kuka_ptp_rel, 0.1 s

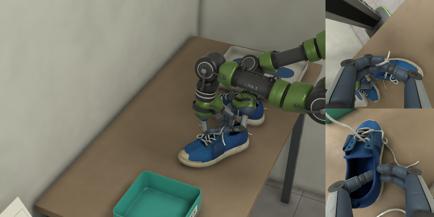R joints -14 11 53 57 -78 12, 498 38 54, 38 55 -75, 82 -57 0, 1, tips 0 -14 127, 12 3 127, -12 6 128. L joints -4 6 90 -12 -93 -135, 450 177 165, -43 -26 -86, 61 62 -49, 0, tips 0 4 129, 12 0 129, -12 -4 131. Torso joints 822. Base. Camera 23 1438 1213, 37 -72 -59, -89 -45 -1

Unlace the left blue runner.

R: PTP_REL {A1 0.00, A2 0.04, A3 -0.06, A4 0.00, A5 0.01, A6 -0.01}
R: GRIP(0.0)
L: PTP_REL {A1 -0.65, A2 -2.64, A3 0.59, A4 -0.52, A5 2.36, A6 3.06}
